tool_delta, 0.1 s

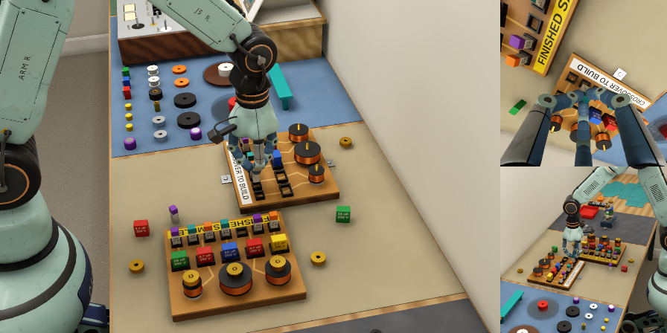R -25 731 907, -1 100 -1, -20 1 98, 6, tips 0 -8 145, 11 6 146, -11 6 146. Base. Camera 809, -3 63 78, 100 5 0

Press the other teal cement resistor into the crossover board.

R500500500500500500494t500513492i478491486m522491486
